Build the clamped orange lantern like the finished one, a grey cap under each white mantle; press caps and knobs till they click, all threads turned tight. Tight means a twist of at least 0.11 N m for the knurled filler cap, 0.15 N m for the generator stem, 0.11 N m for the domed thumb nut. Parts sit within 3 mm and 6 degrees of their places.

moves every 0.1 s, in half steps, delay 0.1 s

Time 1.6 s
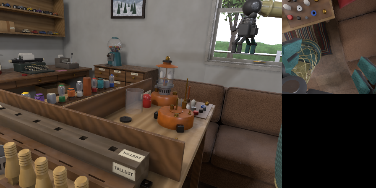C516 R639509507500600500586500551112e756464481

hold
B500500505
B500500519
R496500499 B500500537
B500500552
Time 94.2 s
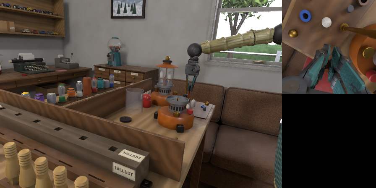C516 R581566533500600501402500518008e696479519

R502420491e514478489
R504424472e518480488
R508436447
R507446416
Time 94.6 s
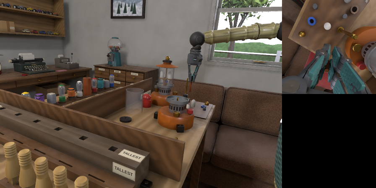C516 R581550529500600501402499518008e699475516

R502452393
R491462383e492466483
R480468381e476464485
R466474383e458458485
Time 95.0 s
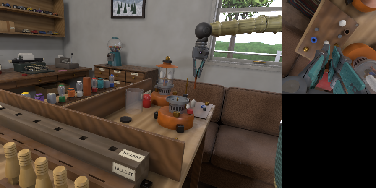C516 R581540506500600502402499518008e701467512

R457476385
R447478387
R438482391e418448476
R427486398e406456477
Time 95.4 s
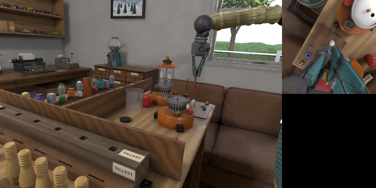C516 R572535482500600502402500518008e689456508

R416490405e395460473
R408496413e386464469
R404504422e386472469
R410520441
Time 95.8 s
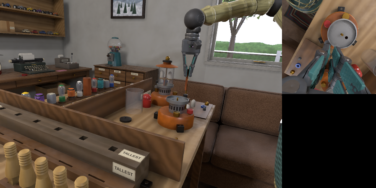C516 R554533463501600502402500518008e667447501

R425532460
R454532478
R477528491499500502500
R493516497
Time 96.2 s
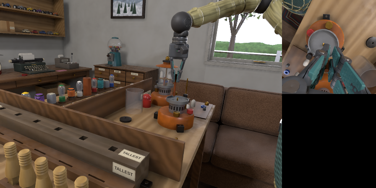C516 R541539455501600501402500518008e648445496

hold
hold
hold
R500508500
R500514500502500500500
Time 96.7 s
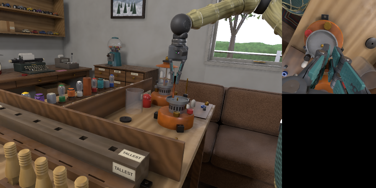C516 R540540455500600501402500518008e647446497

R500514498
R500514498
R500526500e492512508
R500538502e488516511
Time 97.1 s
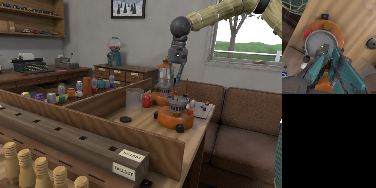C516 R540543455500600502402500518008e645446496

R498540500e487514507
R500534498e489510505
R500528498e491510504
R500528500e491510506
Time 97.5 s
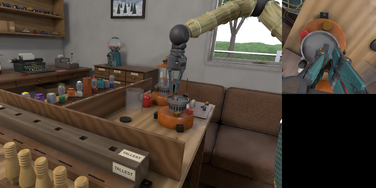C516 R540551455500600502402500518008e643449498

R500532500
R500528500
R500520500
R500516500
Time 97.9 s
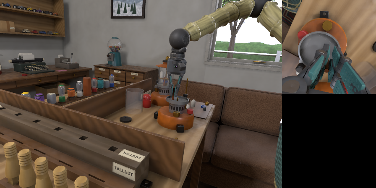C516 R540554455500600503402500518009e641450498

R500508500
R500502500
R500500500
hold
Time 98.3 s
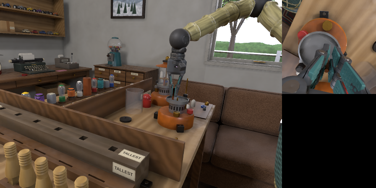C516 R540554455500600502402500518009e641449498

hold
R500500500500500500510
hold
hold
